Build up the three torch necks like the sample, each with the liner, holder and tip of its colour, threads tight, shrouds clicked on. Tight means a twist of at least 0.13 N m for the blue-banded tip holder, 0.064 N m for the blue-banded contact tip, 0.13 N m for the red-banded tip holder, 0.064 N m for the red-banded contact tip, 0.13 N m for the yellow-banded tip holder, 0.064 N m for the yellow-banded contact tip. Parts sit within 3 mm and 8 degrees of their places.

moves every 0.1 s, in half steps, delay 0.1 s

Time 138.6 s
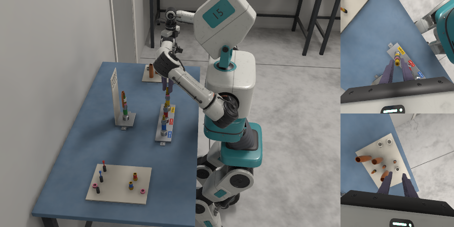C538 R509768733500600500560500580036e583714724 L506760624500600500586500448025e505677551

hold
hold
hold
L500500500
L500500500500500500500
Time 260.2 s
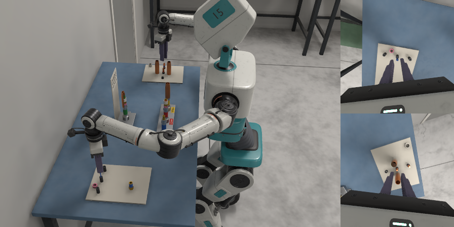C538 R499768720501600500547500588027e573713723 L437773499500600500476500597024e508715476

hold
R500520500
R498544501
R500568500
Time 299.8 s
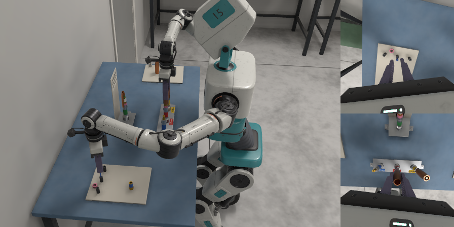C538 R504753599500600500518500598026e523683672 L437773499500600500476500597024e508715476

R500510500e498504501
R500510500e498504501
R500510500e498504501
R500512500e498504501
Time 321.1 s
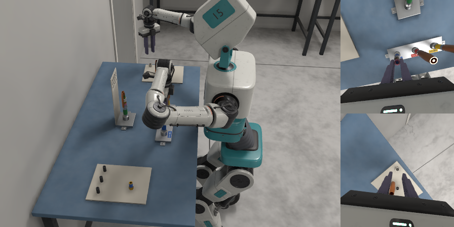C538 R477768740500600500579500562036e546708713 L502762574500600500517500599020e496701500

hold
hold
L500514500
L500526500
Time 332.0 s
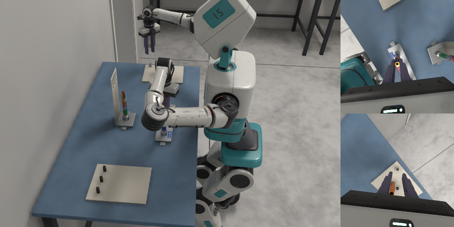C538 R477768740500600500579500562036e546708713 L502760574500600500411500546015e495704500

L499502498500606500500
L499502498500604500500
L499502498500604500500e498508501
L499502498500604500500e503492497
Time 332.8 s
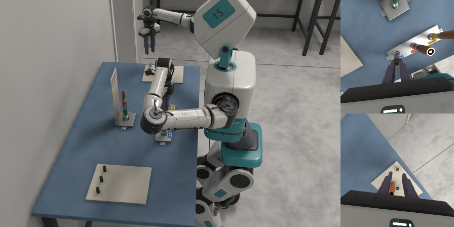C538 R477768740500600500579500562036e546708713 L502760574500600500550500587015e493709501

L499504498500602500514e498508501
L499504498500586500510
L500502500500564500500
L500502500500522500500
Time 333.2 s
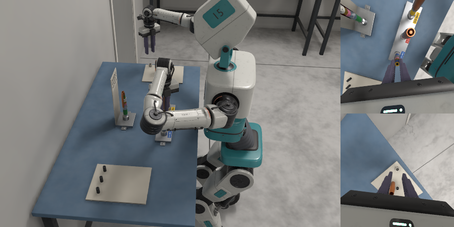C538 R477768740500600500579500562036e546708713 L502760574500600500594500534015e493710501

L500500500500478500500
L500498500500438500500
L498498501500408500500
L498500501500396500500e506478495
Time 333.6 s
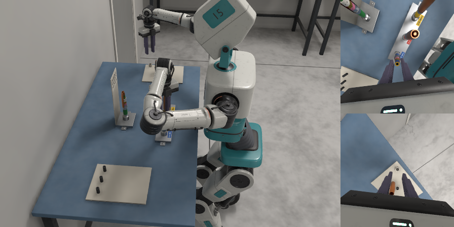C538 R477768740500600500579500562036e546708713 L502760574500600500582500557025e493710501

L500500500500396500500
L502500499500396500500
L500500500500396500500e508476494
L500498500500396500500
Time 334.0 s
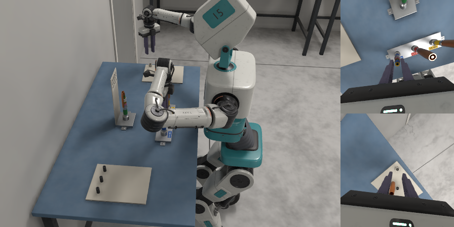C538 R477768740500600500579500562036e546708713 L502760574500600500516500599025e494705501

L500498500500396500500
L500500500500396500500
L500500500500394500500
L500500500500394500500e510476493
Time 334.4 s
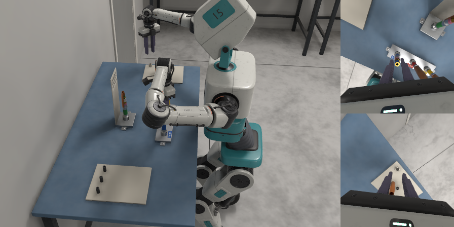C538 R477768740500600500579500562036e546708713 L502760574500600499440501580025e496701500

L500500500501396502500
L500500500501396502500
L500500500502396499500e512476497
L500500500502396499500
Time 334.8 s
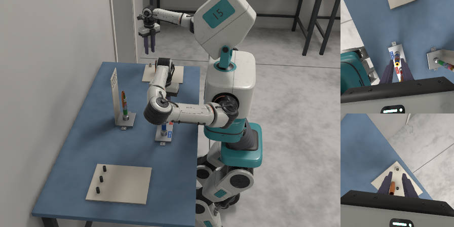C538 R477768740500600500579500562036e546708713 L502760574500600500401500512025e498696499

L500500500500396500500
L500500500500396500500
L500500500500396500500e513472501
L500500500500396500500
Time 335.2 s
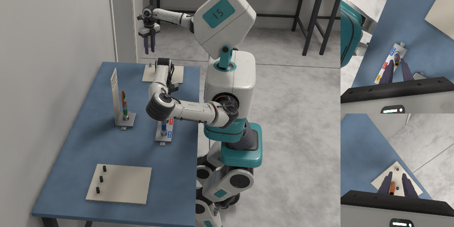C538 R477768740500600500579500562036e546708713 L502760574500600500422500437025e500691499

L500500500500396500500
L500500500500396500500
L500500500500396500500e518470505
L500500500500396500500
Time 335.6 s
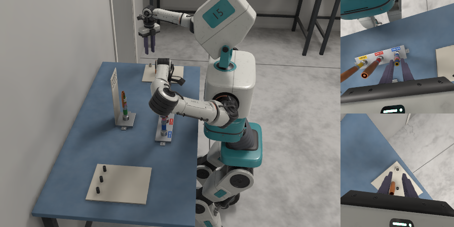C538 R477768740500600500579500562036e547708713 L502760574500600500491500400025e503685499

L500498500500396500500
L500500500500396500500
L500500500500398500475e520468511
L500500500500410500500
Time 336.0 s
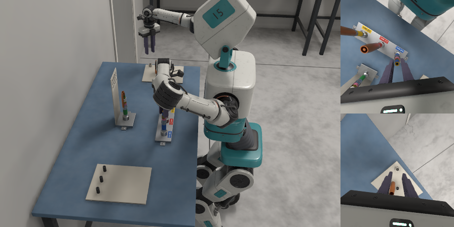C538 R477768740500600500579500562036e546708713 L502760574500600500565500424025e507679500

L500498500500426500500
L500500500500458500500
L500500500500486500500
hold
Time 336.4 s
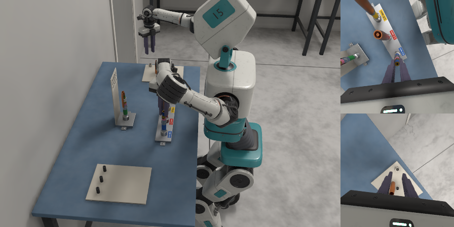C538 R477768740500600500579500562036e546708713 L502760574500600500592500460015e510674502

hold
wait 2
L500500500500532500500
L500500500500566500500
L500500500500588500500
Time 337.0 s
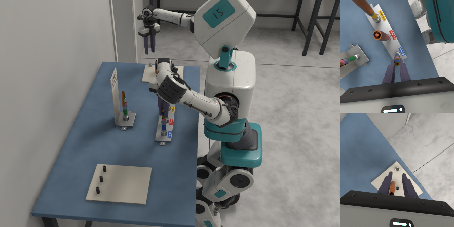C538 R477768740500600500579500562036e546708713 L502760574500600500587500451015e510675501

L500500500500600500500
L500500500500606500500e483526497
L500500500500608500500
L502500499500608500500
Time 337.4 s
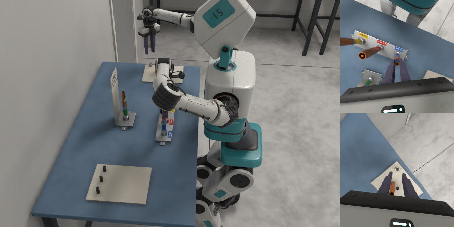C538 R477768740500600500579500562036e547708713 L502760574500600500532500405015e505681500

L502500499500608500500
L502500499500608500500
L501500497500608500500e490522498
L501500497500608500500
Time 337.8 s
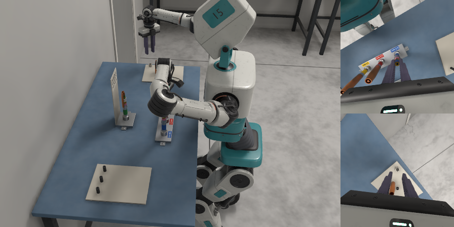C538 R477768740500600500579500562036e547708713 L502760574500600500452500413015e502688499

L501500497500608500500
L499500498498608501500
L499500498498608501500e489522500
L499500498500608500500
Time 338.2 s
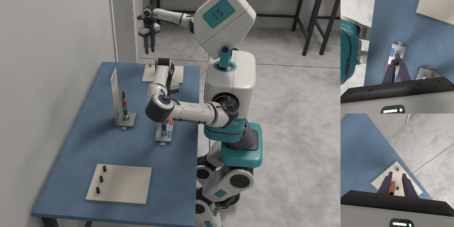C538 R477768740500600500579500562036e546708713 L502760574500600500403500477015e499693499

L499500498500608500500
L499500498498608501500e492518501
L499500498498608501500
L499500498500608500500
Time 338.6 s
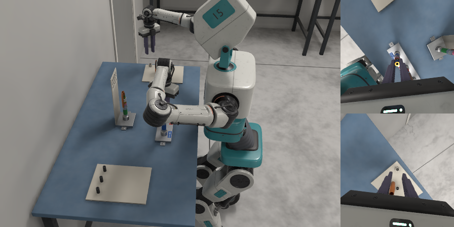C538 R477768740500600500579500562036e546708713 L502760574500600500417500556015e497698499

L499500498500610500500
L499500498500608500500e494516505
L497500499500608500500
L497500499500608500500
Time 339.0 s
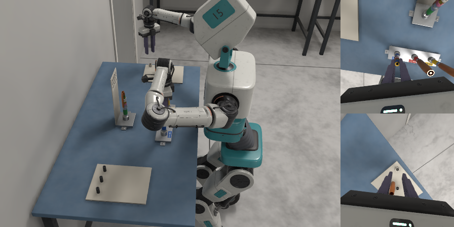C538 R477768740500600500579500562036e546708713 L502760574500600500486500599015e495703500

L497500499501608502500
L497500499501608502500e496514506
L497500499500606500515
L498500501500590500510
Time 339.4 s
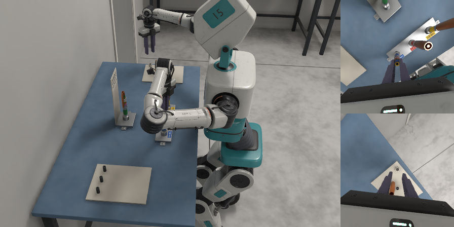C538 R477768740500600500579500562036e546708713 L502760574500600500564500577015e493708501

L498500501501566502500
L500500500501522502500
L502500499500478500500
L500500500500436500500e505480498
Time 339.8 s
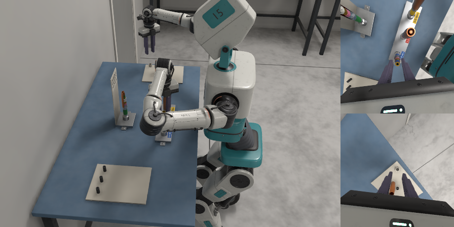C538 R477768740500600500579500562036e546708713 L502760574500600500592500539030e493711501

L500500500500408500500
L500500500500396500500
L500500500500394500500
L501500502500394500500e506478495
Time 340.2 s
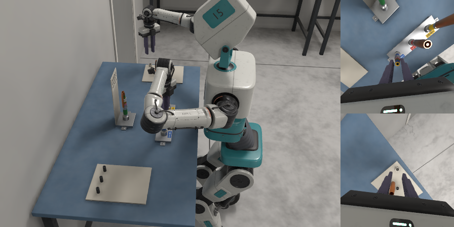C538 R477768740500600500579500562036e546708713 L502760574500600500552500586025e494707501

L500500500500396500500
L500500500502396499500
L500500500502394499500e509478496
L500500500500394500500
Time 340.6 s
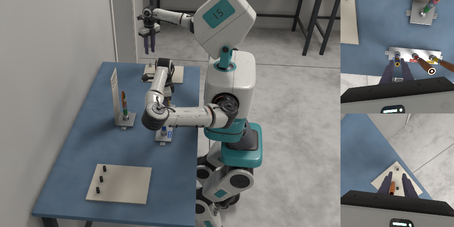C538 R477768740500600500579500562036e546708713 L502760574500600500474500597025e495703500

L500498500500396500500
L500500500500396500500
L500500500500394500500e511474495
L500500500500394500500
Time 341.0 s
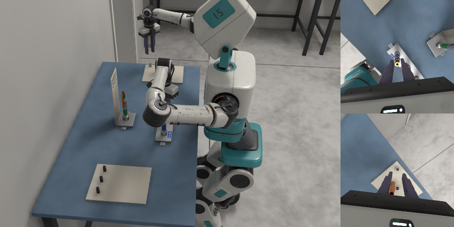C538 R477768740500600500579500562036e546708713 L502760574500600500412500548025e497698500

L500498500500396500500
L500500500500396500500
L500500500501396502500e513474499
L500500500501394502500
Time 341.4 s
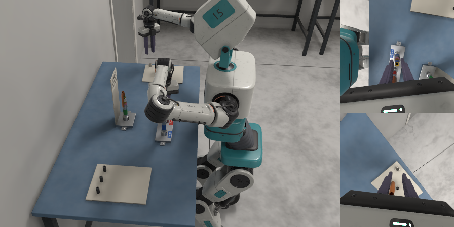C538 R477768740500600500579500562036e546708713 L502760574500600499405500469025e499693499

L502500499500394500500
L500500500500396500500e513474501
L499500503500396500500
L500498500500396500500
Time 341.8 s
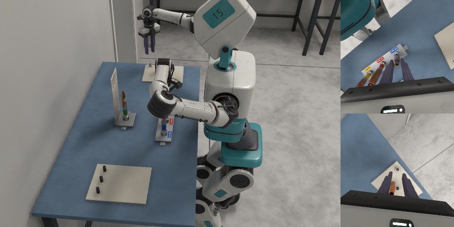C538 R477768740500600500579500562036e546708713 L502761574500600500457500410025e502687499

L500500500500394500500e518470501
L500500500500394500500
L500500500500396500500
L500500500500396500500
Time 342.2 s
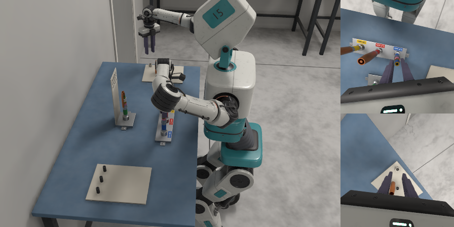C538 R477768740500600500579500562036e546708713 L502760574500600500535500406025e505681500

L500500500500398500475e521468508
L502500499500408500500
L502500499500426500500
L500500500500458500500
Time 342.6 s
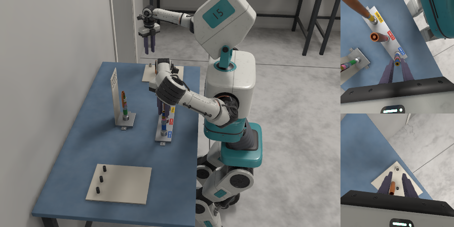C538 R477768740500600500579500562036e546708713 L502760574500600500590500457025e510675502

hold
hold
hold
L500500500500500500500
hold
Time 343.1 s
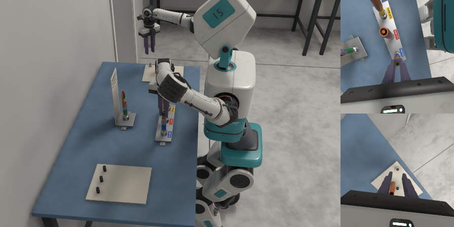C538 R477768740500600500579500562036e546708713 L502760574500600500597500474015e511673502

hold
L500500500500532500500
L500500500500564500500
L500500500500584500500
L500500500500596500500
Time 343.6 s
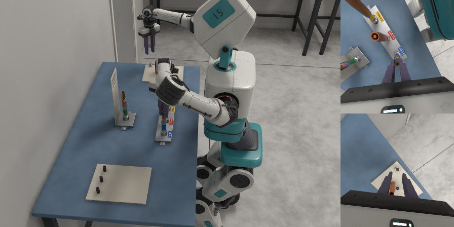C538 R477768740500600500579500562036e546708713 L502760574500600500583500445015e509676501

L500500500500602500500
L500500500500602500500e485524496
L500500500500602500500
L500500500500602500500
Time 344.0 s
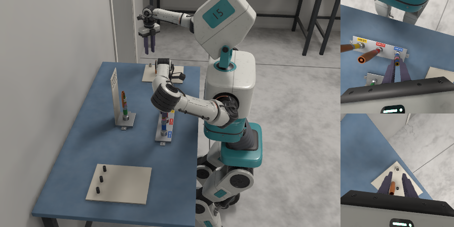C538 R477768740500600500579500562036e546708713 L502761574500600500521500402015e505682500

L502500499500602500500
L502500499500602500500e489522496
L501500497500604500500
L501500497500604500500
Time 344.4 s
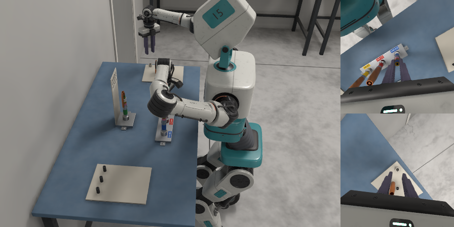C538 R477768740500600500579500562036e546708713 L502761574500600500445500416015e502688499

L501500497500602500500
L499500498500602500500e491518500
L499500498500602500500
L499500498500602500500
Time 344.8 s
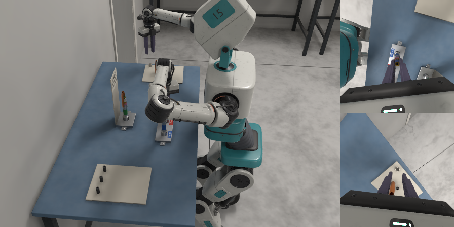C538 R477768740500600500579500562036e546708713 L502761574500600500402500480015e499693499

L499500498500602500500
L499500498498604501500e492518501
L499500498498604501500
L499500498500602500500
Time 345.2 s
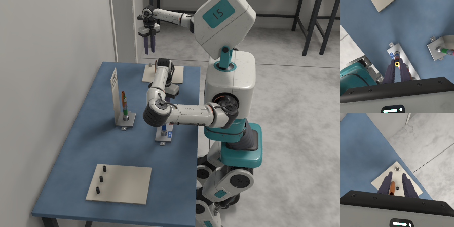C538 R477768740500600500579500562036e546708713 L502761574500600500417500556015e497698499

L499500498500602500500
L499500498500602500500e495516502
L497500499500602500500
L497500499500602500500
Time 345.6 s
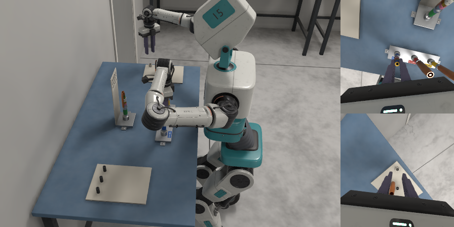C538 R477768740500600500579500562036e546708713 L502761574500600500481500598015e495703500

L497500499500602500500
L497500499501604502500e495514504
L497500499501604502500
L497500499501600502514
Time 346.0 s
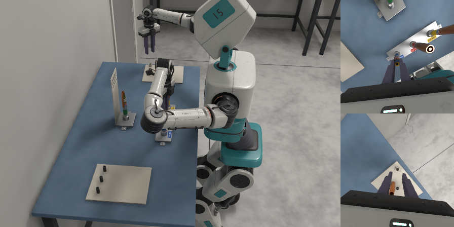C538 R477768740500600500579500562036e546708713 L502761574500600500557499582015e494707501

L498500501500586500513
L498500501500564500500
L500500500500522500500
L502500499499478503500e503488497
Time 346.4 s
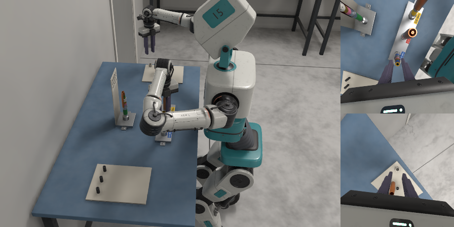C538 R477768740500600500579500562036e546708713 L502761574501600500592499540029e492711502

L500500500501436502500
L500500500500408500500
L500502500499398498500
L501502502500396500500e506478495
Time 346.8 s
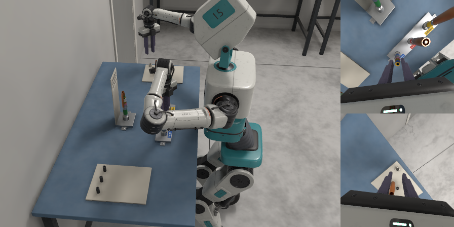C538 R477768740500600500579500562036e546708713 L502761574500600500559500581028e493709501

L501502502500396500500
L500502500500396500500
L500502500502396499500e507480492
L500502500502396499500
